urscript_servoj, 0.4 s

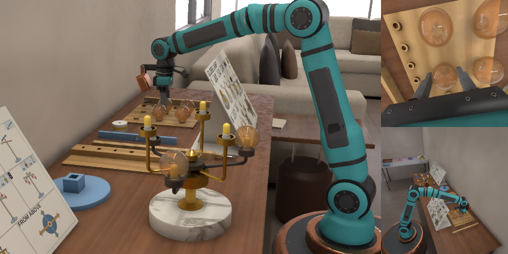R joints 3 16 95 0 70 -23, 797 -44 46, 0 0 -100, -33 94 0, 57. Base. Camera -48 1437 537, 42 -85 -32, -89 -45 2
servoj([0.0587, 0.2731, 1.6498, -0.0042, 1.2135, -0.3934])
rq_move(123)
set_base([0.000, 0.000, 0.0000])

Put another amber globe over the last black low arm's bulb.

servoj([0.0408, 0.2397, 1.5953, -0.0042, 1.3016, -0.3759])
rq_move(132)
